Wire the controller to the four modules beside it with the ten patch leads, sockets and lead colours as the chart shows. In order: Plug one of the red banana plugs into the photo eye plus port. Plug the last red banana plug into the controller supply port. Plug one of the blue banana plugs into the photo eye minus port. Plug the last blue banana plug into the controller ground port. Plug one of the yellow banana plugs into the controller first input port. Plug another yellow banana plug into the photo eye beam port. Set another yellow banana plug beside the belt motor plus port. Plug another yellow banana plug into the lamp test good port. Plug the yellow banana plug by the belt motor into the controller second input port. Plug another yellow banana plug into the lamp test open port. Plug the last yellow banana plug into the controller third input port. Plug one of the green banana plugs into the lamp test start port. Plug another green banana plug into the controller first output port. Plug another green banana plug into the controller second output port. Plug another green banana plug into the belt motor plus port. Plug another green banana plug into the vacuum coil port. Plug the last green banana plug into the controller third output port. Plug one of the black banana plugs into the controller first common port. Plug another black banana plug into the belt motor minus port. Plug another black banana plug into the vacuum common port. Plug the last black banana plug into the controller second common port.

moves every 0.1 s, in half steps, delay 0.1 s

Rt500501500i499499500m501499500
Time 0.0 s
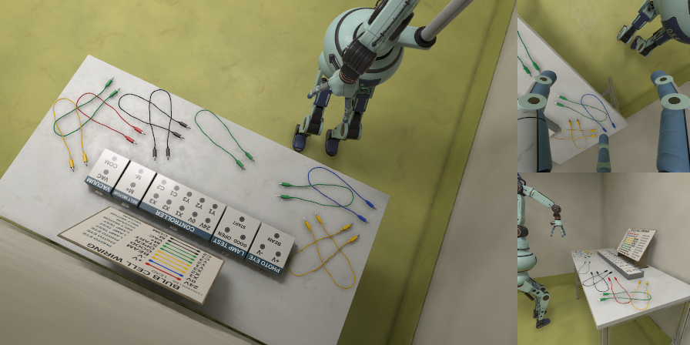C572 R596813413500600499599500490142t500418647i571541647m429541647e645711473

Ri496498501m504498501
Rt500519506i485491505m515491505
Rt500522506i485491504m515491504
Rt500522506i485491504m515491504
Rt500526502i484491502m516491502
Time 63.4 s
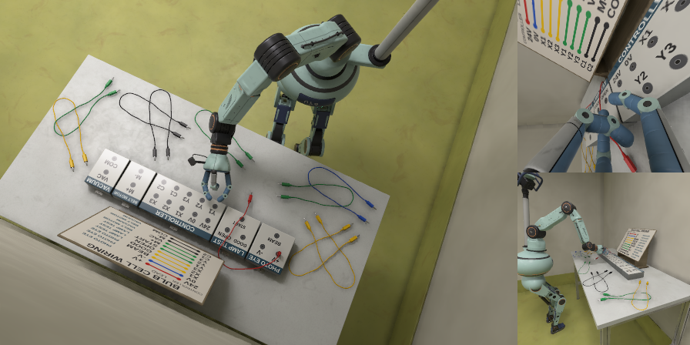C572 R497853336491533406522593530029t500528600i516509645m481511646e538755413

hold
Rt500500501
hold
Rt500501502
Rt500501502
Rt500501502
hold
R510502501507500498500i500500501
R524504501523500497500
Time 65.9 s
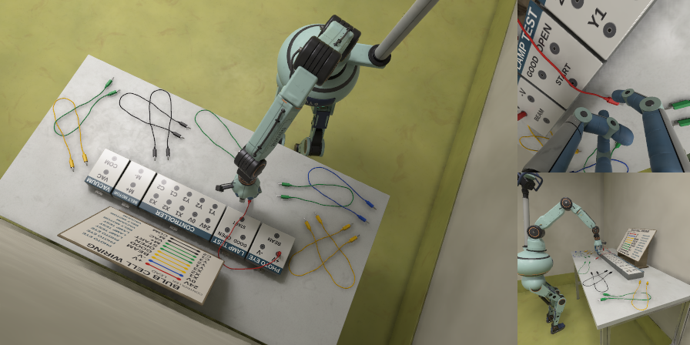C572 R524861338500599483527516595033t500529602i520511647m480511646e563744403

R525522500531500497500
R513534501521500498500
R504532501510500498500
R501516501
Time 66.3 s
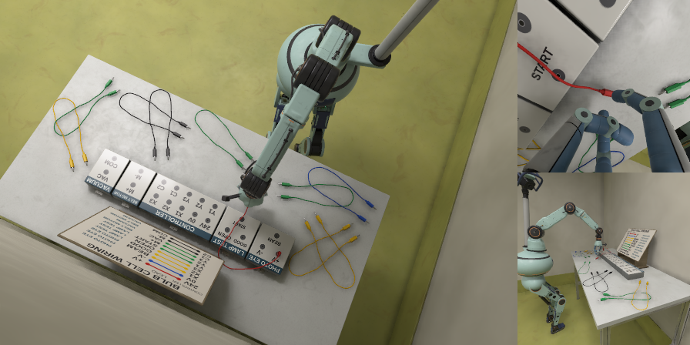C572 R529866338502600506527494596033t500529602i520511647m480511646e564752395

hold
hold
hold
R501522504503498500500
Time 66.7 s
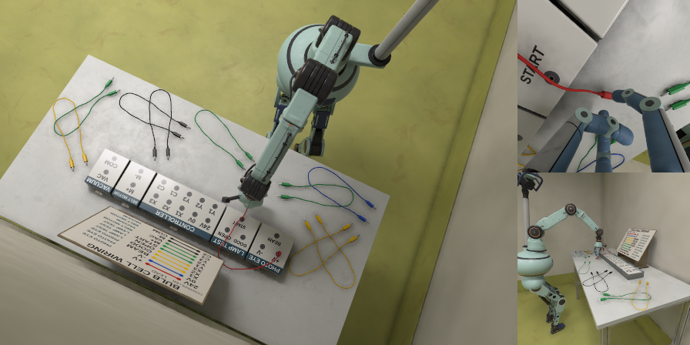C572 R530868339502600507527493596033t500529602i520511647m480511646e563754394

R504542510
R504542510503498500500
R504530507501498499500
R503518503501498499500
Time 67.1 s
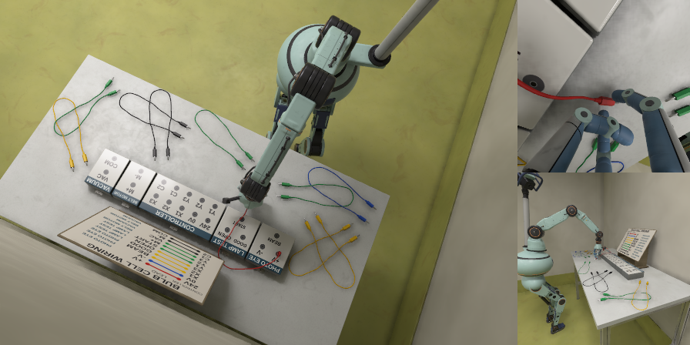C572 R530875340502600509526491596033t500529602i520511647m480511646e563757392

hold
hold
hold
Ri493497501m506497501
Ri487493493m513493493
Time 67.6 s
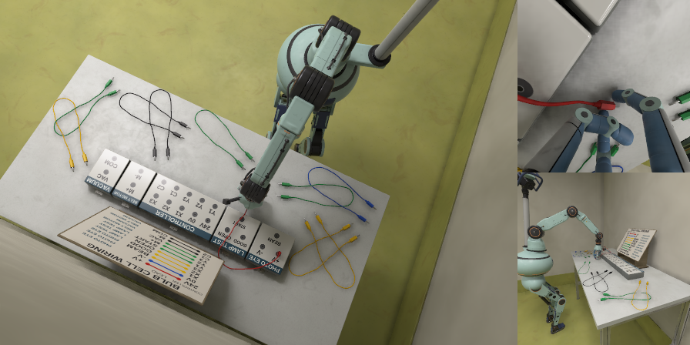C572 R531877341503599510525490596033t500529602i520511647m480511646e562759392

Ri487492493m513493493
Ri487492492m513493492
Ri487495492m513495492
Ri486497492m514497492
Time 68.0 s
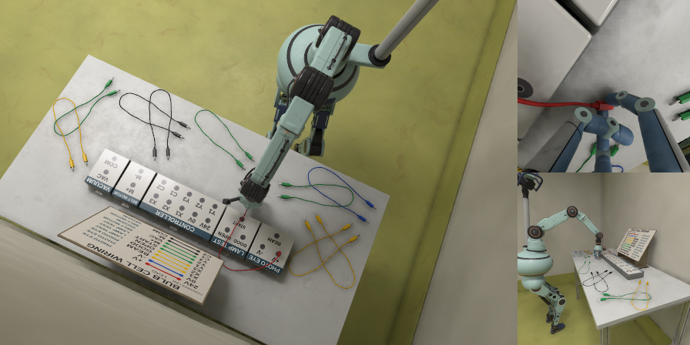C572 R531877341503599510525490596019t500529602i512503643m488504642e562759392

hold
hold
hold
Rt500499497
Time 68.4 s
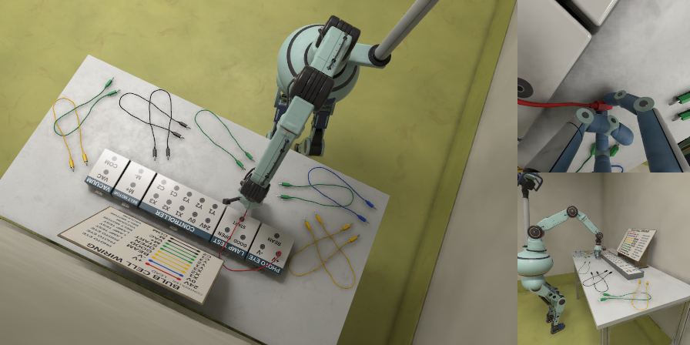C572 R531877341503599510525490596018t500528601i511502642m489503642e562759392

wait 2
R499484499
R499470499
R499458499
R500450497
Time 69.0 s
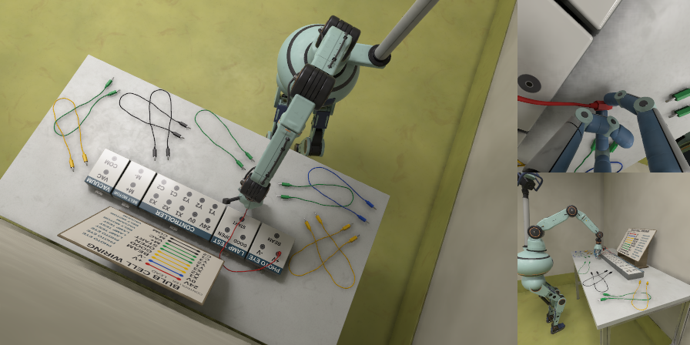C572 R530874340503600510525490596018t500528599i511502642m489503642e563757392

R500450497
R500454497
R499472499
hold
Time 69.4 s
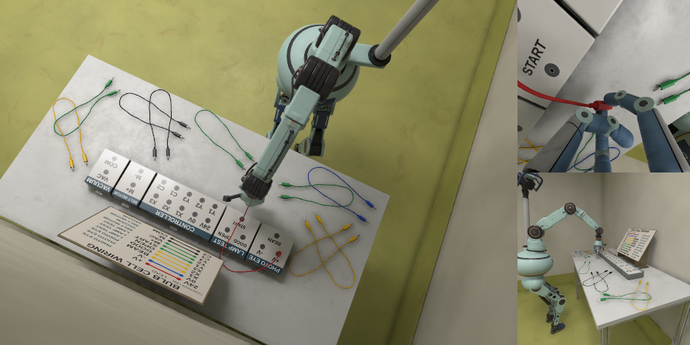C572 R530863340502600509525490596018t500528600i511502642m489503642e565751395

hold
hold
R500500500
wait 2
R487494502489500503500
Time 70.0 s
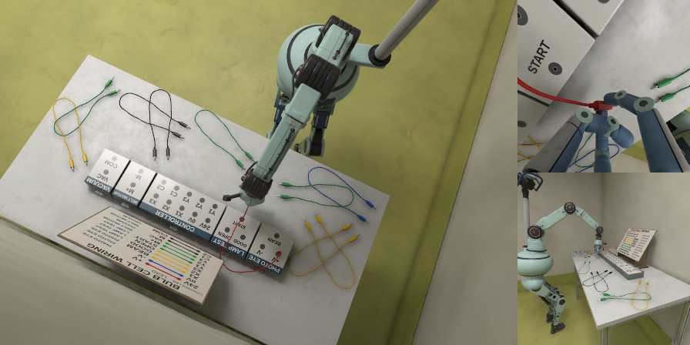C572 R530862340503599510525490596018t500528599i511502642m489503642e565751396

R472488503473500507500
R465484505466500509500
R465484505466500509500
R466486503465500510500
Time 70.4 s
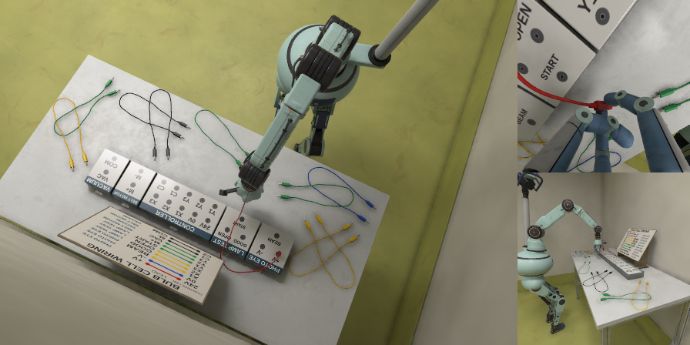C572 R525860340498600494525506597018t500528600i511502642m489503642e564745401

R469486503463502509500
R470486505465502508500
R470488505466500509500
R472490503469500509500
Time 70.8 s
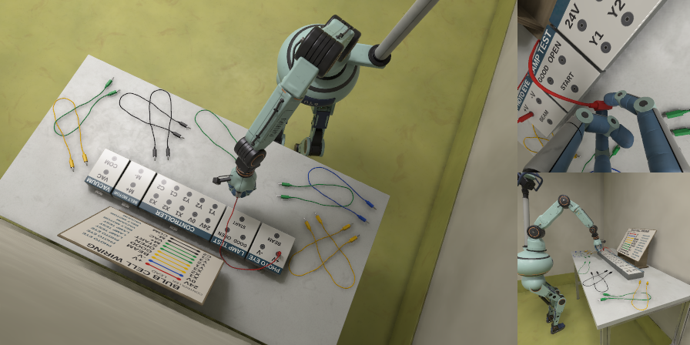C572 R518857340492594467525534591018t500528599i511502642m489503642e563738408

R475492503472500509500
R476492502472500509500
R473492502470500507500
R472492500468500507500
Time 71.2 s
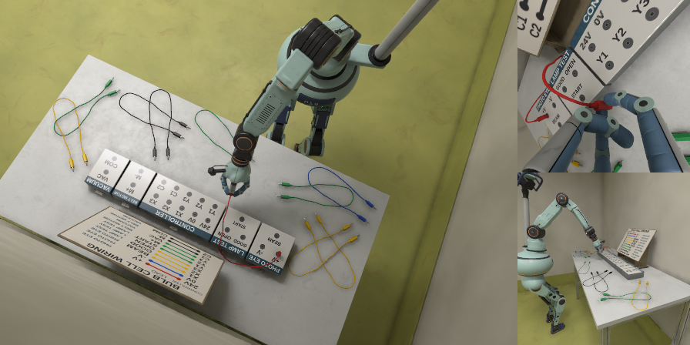C572 R512854340486584448522554581018t500528599i511502642m489503642e561736412

R466490498466500509500
R463490495465502510500
R467496488465502510500
R470506479469500509500
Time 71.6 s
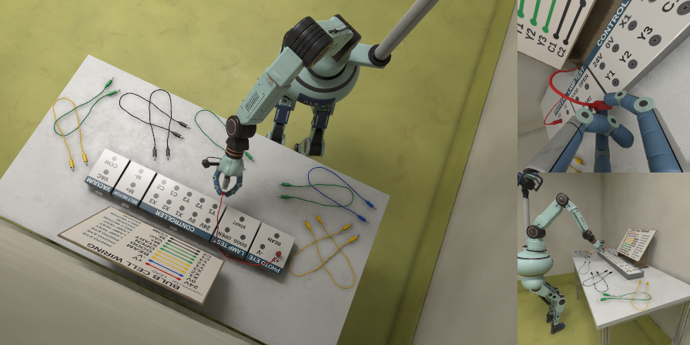C572 R505852339481568429519574565018t500528599i511502642m489503642e556738414

R478514471480500506500
R485518469
R496512482
R500504494
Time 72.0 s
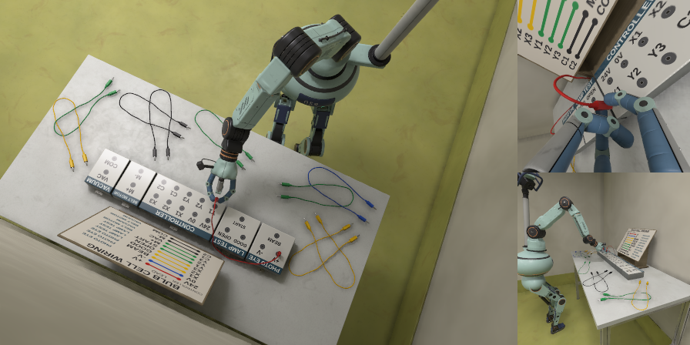C572 R499854333478556420515583553018t500528599i511502642m489503642e550745410

hold
hold
hold
hold
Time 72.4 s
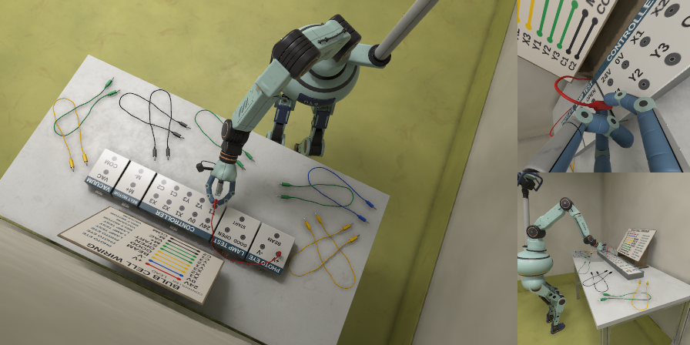C572 R499855333477555420515583553018t500528600i511502642m489503642e550746410

hold
R488502478
R477506455503500500500
R472510448
R474508452
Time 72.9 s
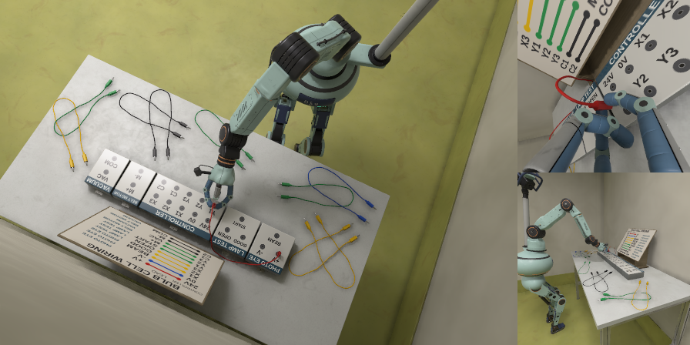C572 R497855328478556420515583554018t500528599i511502642m489503642e549748408

R480510463
R487512473501502499500
R494514486
R499514496
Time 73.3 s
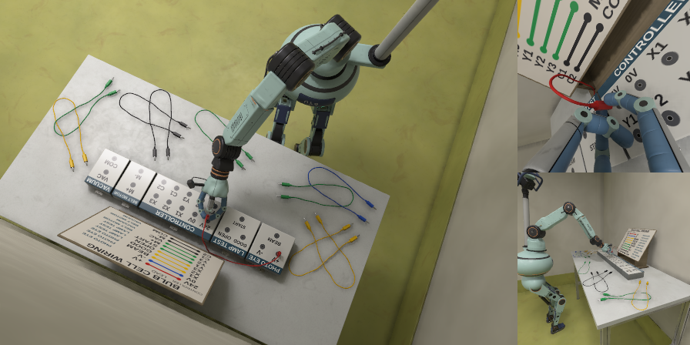C572 R492858319478557421516582555018t500528599i511502642m489503642e547754404

R500516500
R500516503
R500518503
R500520500
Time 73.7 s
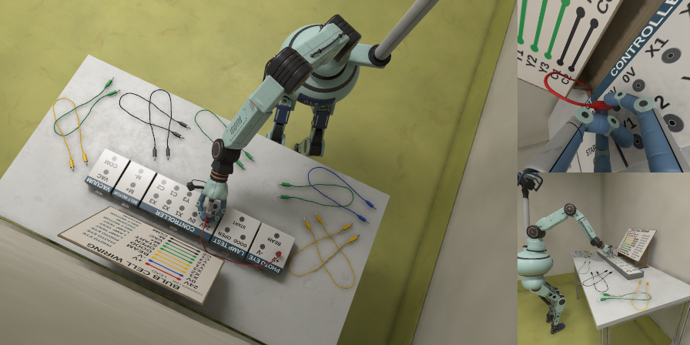C572 R492861319478557421516582555018t500528599i511502642m489503642e546757403

R500516500
hold
hold
hold
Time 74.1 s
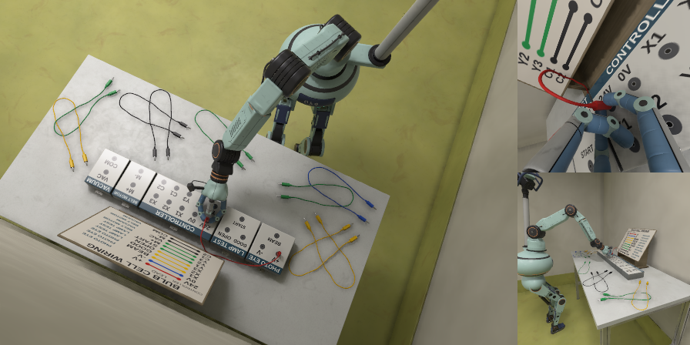C572 R492864319478557421516582555018t500528599i511501642m489501641e546758403

Rt500501503i505503499m496503499
Rt500500502i506504499m495504499
Rt500500499i505505499m495505499
Ri506505500m495505499
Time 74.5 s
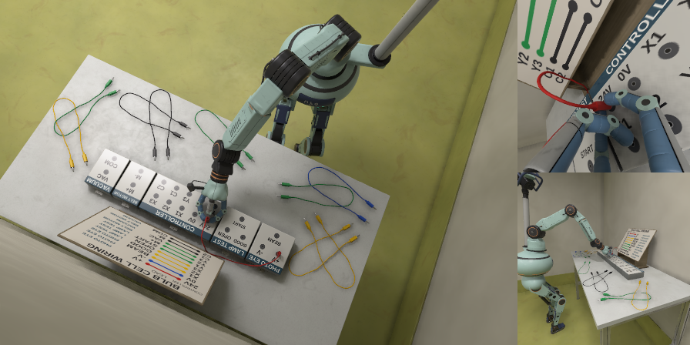C572 R492864319478557421517582555023t500528601i515503641m485504640e546759402

Ri504504503m495505503
Ri500502503m501502503
Ri496501502m504500502
Rt500500501i491501501m505499502
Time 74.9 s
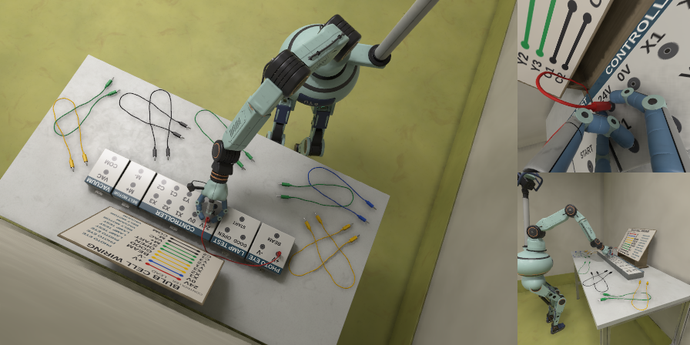C572 R492864319478557421516582555030t500528599i519507643m481508642e546759402

Ri491502501m501500503
Rt500500502i491501501m498501503
Rt500500502i497503502
Ri505504503m497502502
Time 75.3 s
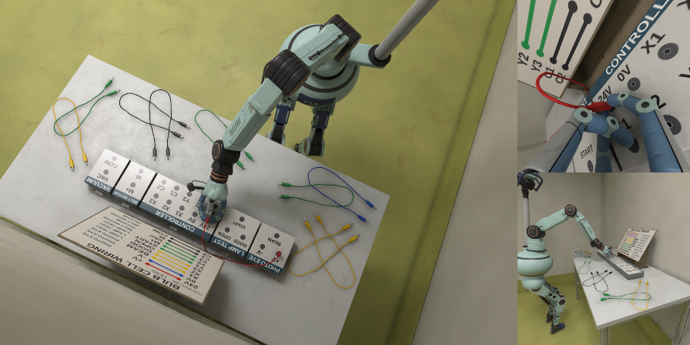C572 R492864319477557421516582555023t500528601i511508644m484508645e546759403

R501498499499500501500i512505503m496503502
R503486500494500503500i511503502m496504503
R503472503489500503500t500500498i510501500
R503462503486498503500i504500499m501500500
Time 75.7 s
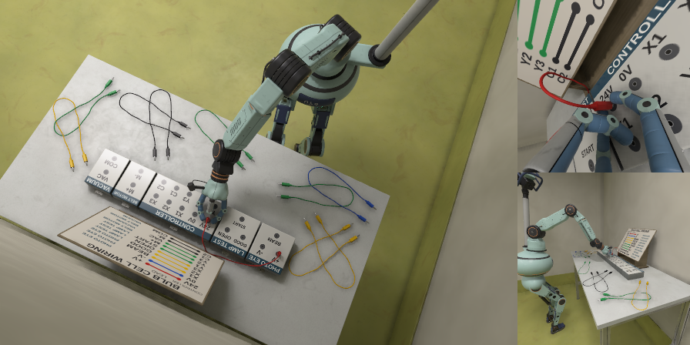C572 R493862319477555420515583553031t500528602i518510647m481510647e546758403

R503464503486498503500t500500499i498500500m503498499
R503478503492500503500i495500500
Rt500500501m502499499
Rt500500502
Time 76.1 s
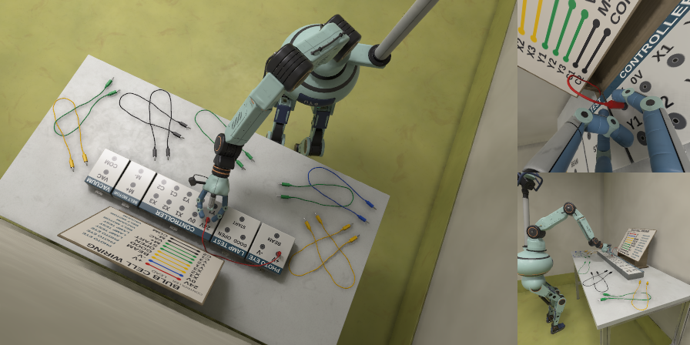C572 R493855320476547415513588546031t500528600i519510647m482510647e547754405

hold
Ri494497501m506497501
Ri493496500m507496500
Ri492496499m508496499
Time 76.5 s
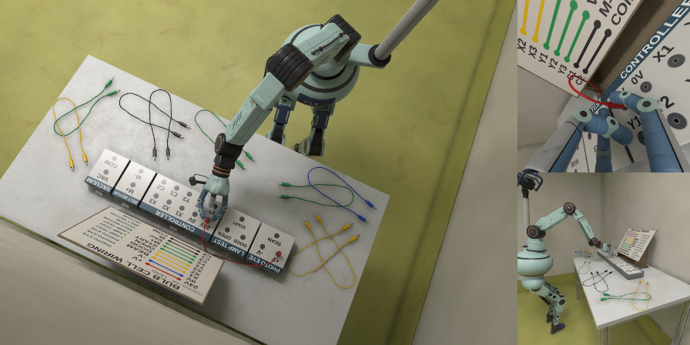C572 R493855320476547415513588546026t500528602i515509647m485508647e547754405

Ri491495497m510495497
Ri493496497
Ri491495496m509495496
Ri490495496m511494494
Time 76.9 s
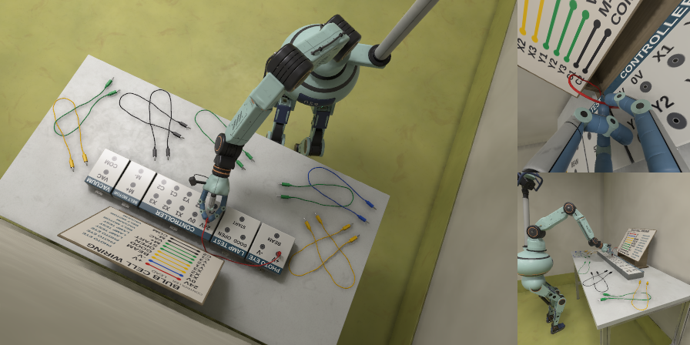C572 R493855320476548415513588546016t500528602i510505646m491504646e547755405

Ri490496496m513494493
Rt500500497m514494491
Rm515495492
Rm515496492
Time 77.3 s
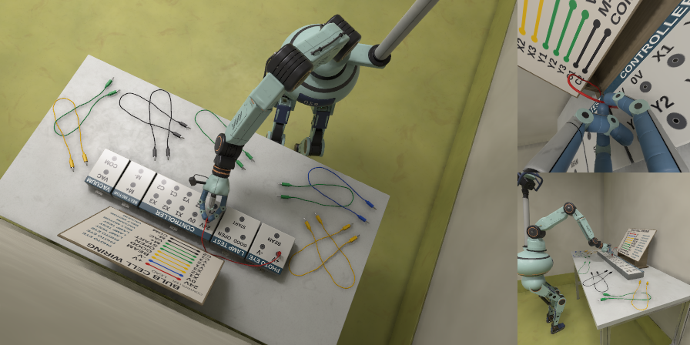C572 R493855320476548415513588546015t500528601i510503647m493503646e547755405

hold
hold
R500510500
R499520499
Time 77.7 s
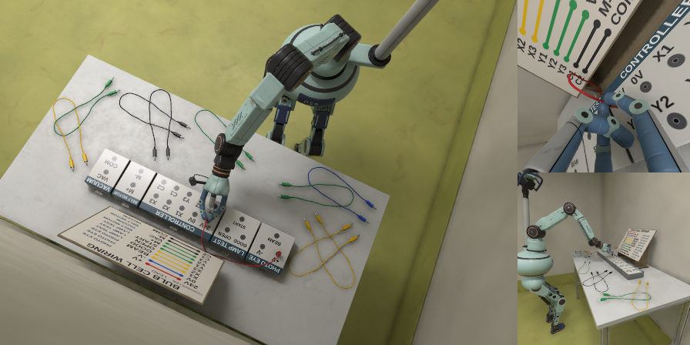C572 R493855320476547415513588546014t500528599i510503647m494502646e547755405

R500524500
R500526500t500500503m502504500
R500530500t500500502m503510500
R500530500t500500499m502512501
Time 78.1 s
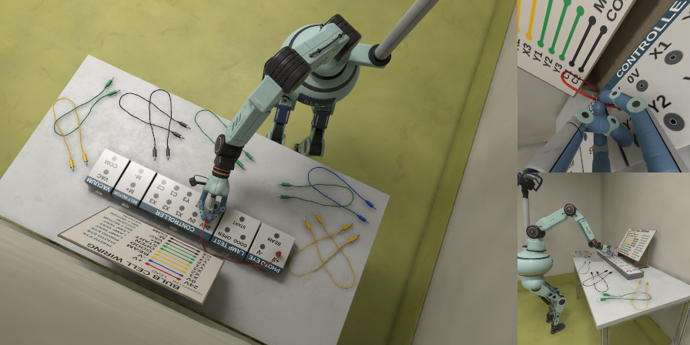C572 R493858320476547415513588545016t500528601i510495645m493495643e546757404

R500526503m501512502
R500524503m501512503
Rm503511504
hold
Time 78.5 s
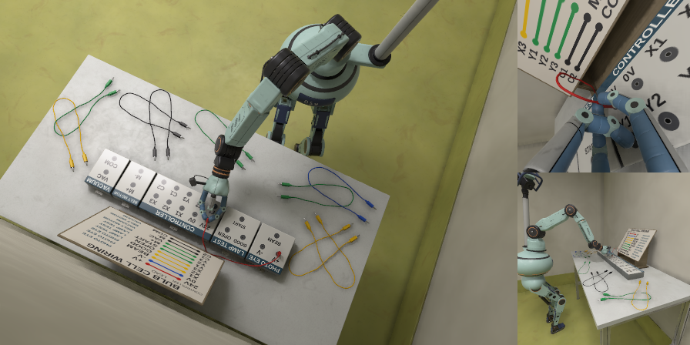C572 R493860321476546415513589545017t500528599i508494644m490495643e545759403

hold
R499494496
R500476494
R500478494
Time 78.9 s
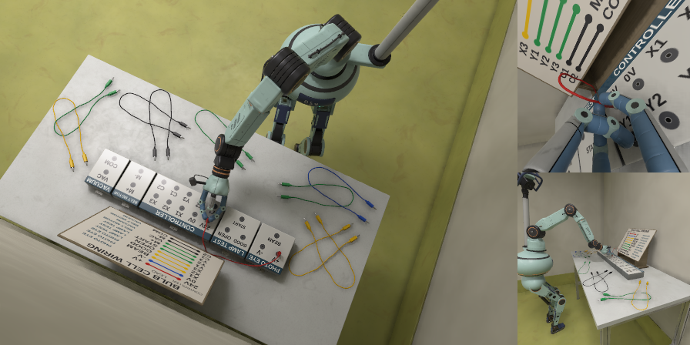C572 R493859321476547415513588545015t500528599i508499645m490500646e545758404

Rt500500502m511501495
Rt500500499m513497493
Rt500499499
Ri506504500m495506500
Rm495506500
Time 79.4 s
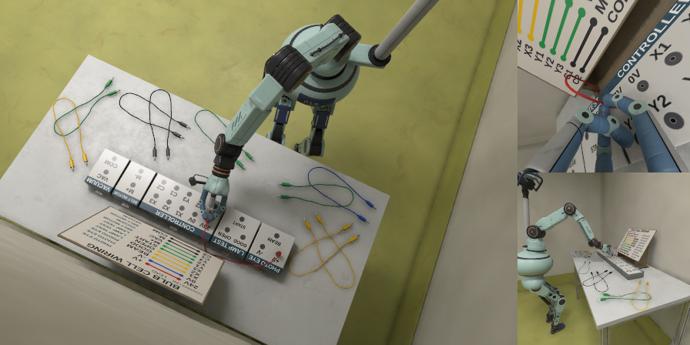C572 R493857320476548415513588546015t500528599i508503646m492506647e546756404

Ri506504500m494505500
Rt500501501i506504499m493503499
Ri507505500m492502500
Rt500501502m494500501
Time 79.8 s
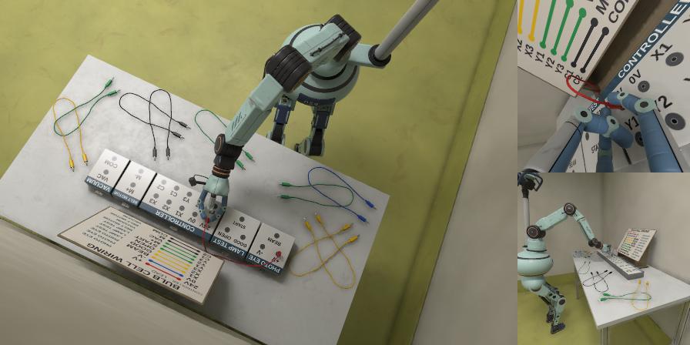C572 R493857320476547415513588546025t500527599i514507646m486511646e546756404

R500500500t500501502m497500501
Rt500500502
hold
hold
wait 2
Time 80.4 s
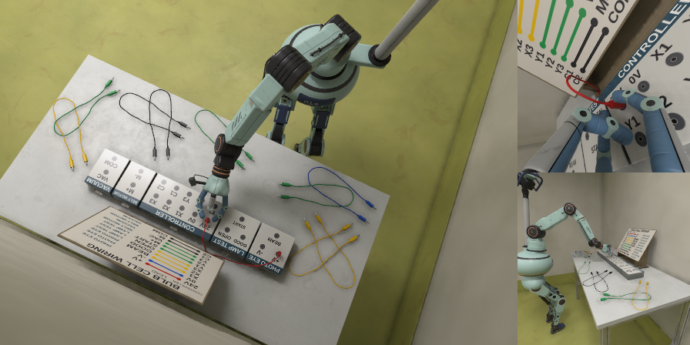C572 R493857320476547415513588546033t500528602i520511646m480512647e546756404

R507484527501502499500
R516468555506504497500
R523462565510500504500
R528466560513492513500
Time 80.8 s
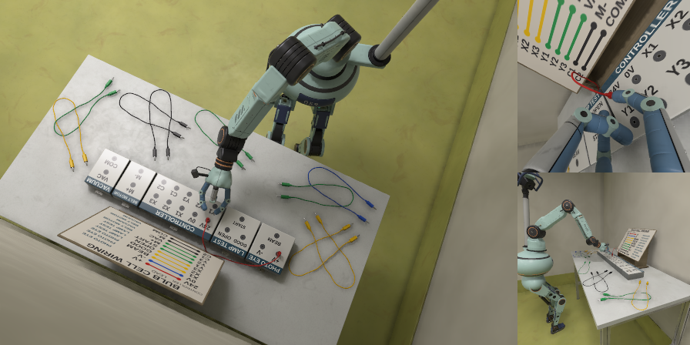C572 R495852328475550417514587548033t500528602i520511646m480512647e548750407

R540480539514482517500
R551494516516474518500
R555500504514470520500
R554500499513470521500
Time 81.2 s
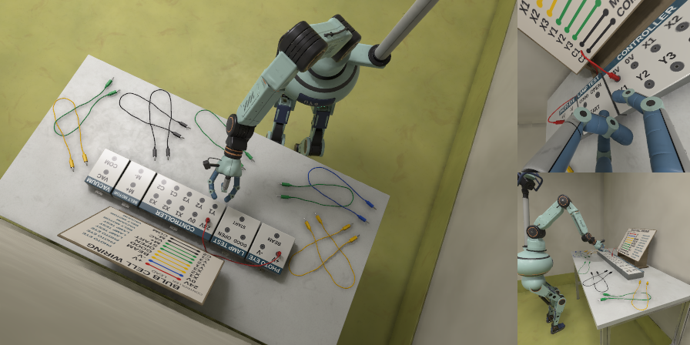C572 R505849335479555419495582557033t500528602i520511646m480512647e553741412

R552502501513470521500
R551504499512470520500
R549504498510470518500
R548504497509470520500
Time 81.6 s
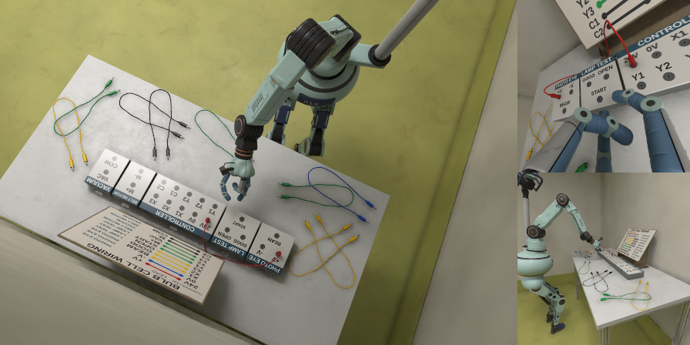C572 R518850335489561421466572560033t500528602i520511646m480512647e559737413

R548504497509468520500
R547502498509468520500
R545502497507468521500
R545504497507468521500
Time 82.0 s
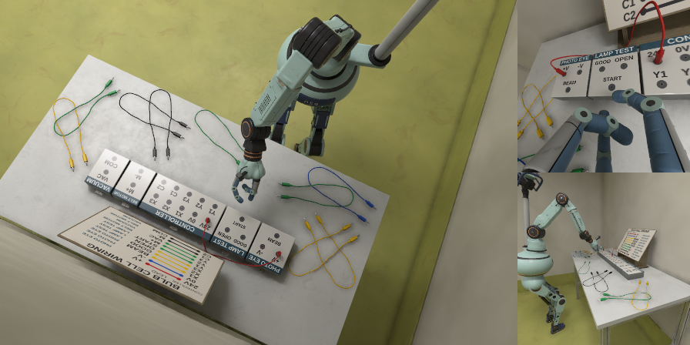C572 R527850334496564423444563555033t500528602i520511646m480512647e561736412

R544504498506468520500
R542504497506468520500
R542504497503468520500
R542504497503468520500
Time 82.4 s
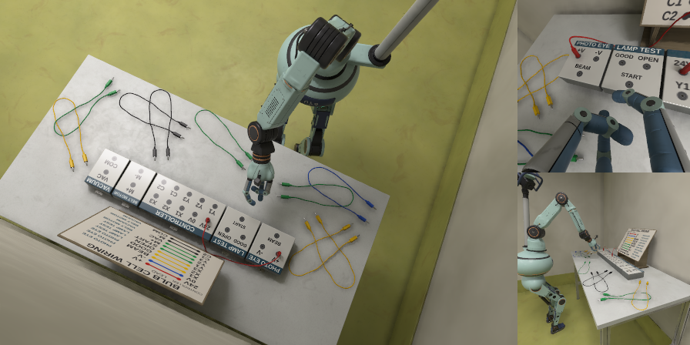C572 R537851333504567426423549541033t500528602i520511646m480512647e565734412

R542504497503468520500
R540504497503468520500
R541504495503468520500
R541502495502468518500
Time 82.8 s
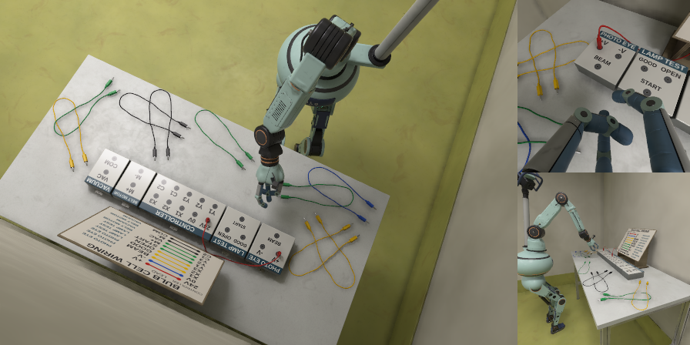C572 R547852333510570430409535522033t500528602i520511646m480512647e568734411

R540502497502468518500
R537504497500468520500
R538504495500468520500
R540504497499468518500
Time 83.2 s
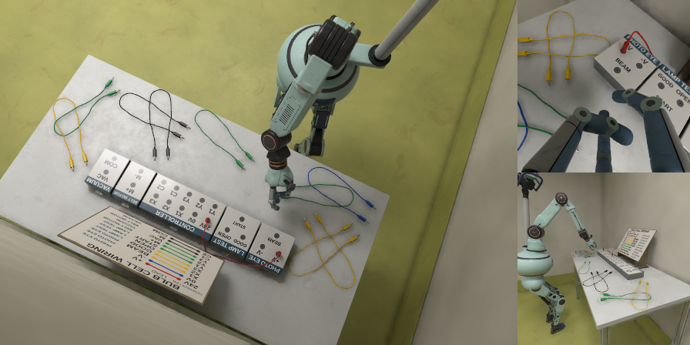C572 R556853332516573433402520499033t500528602i520511646m480512647e571733410

R540504497499466518500
R540504497499466518500
R538504495499468518500
R535504495499470516500
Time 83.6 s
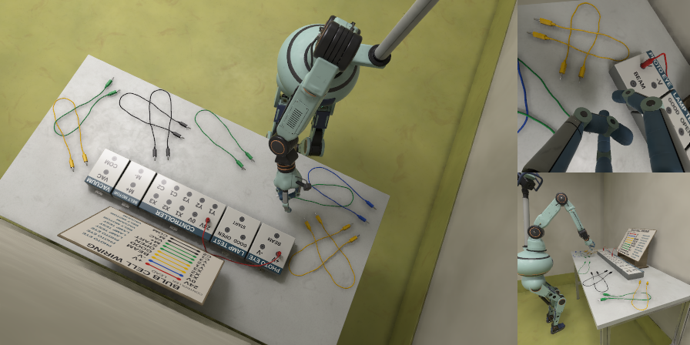C572 R565854331521575437404506474033t500528602i520511646m480512647e574733409

R521502498499480510500
hold
hold
hold
